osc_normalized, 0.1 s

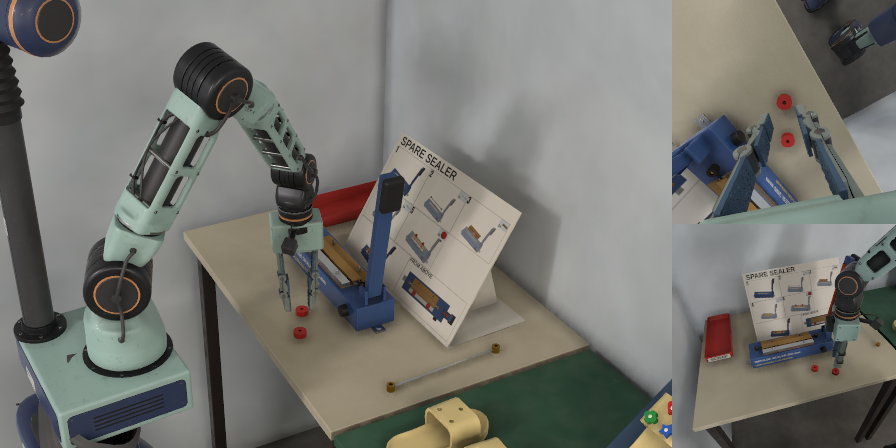R 402 88 890, 2 -1 -100, -93 36 -2, 34. Camera -348 -1347 1979, 44 75 -50, 87 -50 0

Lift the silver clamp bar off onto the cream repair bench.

[0.052, 0.104, 0.053, -0.002, -0.006, -0.262, 0.51]
